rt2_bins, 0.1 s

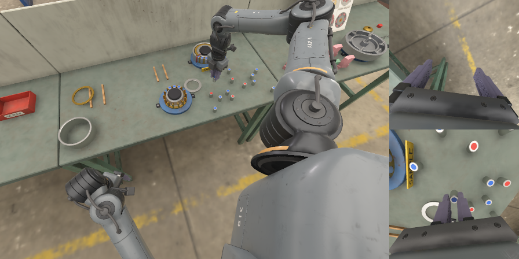R 255 -700 78, 1 0 -100, -88 48 0, 18. L 462 -35 85, 0 0 -100, 0 100 0, 94. Base. Head -73 64. Camera 178 -59 739, 12 -42 -90, -96 -29 0

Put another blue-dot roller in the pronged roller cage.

0 137 135 140 128 128 128 232 128 128 128 128 128 128 0 128 128 128 128 128
